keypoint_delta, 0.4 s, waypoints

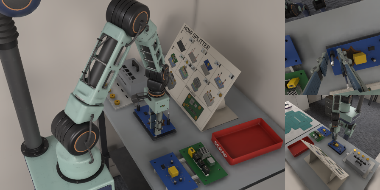R 49 1061 1067, 0 100 1, -46 -1 89, 28. Base. Camera 1970, 0 64 77, 100 0 0

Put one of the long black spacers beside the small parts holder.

R500500500492500517510500482 B500500500
